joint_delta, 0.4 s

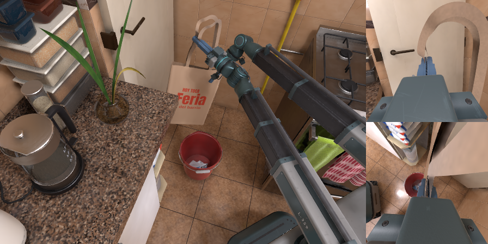R joints -5 203 194 31 -80 -74, 879 20 829, 13 52 -84, 97 -25 0, 2. L joints -11 117 117 -115 -29 112, 898 110 1080, 94 27 21, 28 -96 -1, 1. Torso joints 542. Camera 143 570 1717, 52 -28 -81, -46 -89 2

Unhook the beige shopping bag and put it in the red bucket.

R502508508490443403498 L489485485884540159499
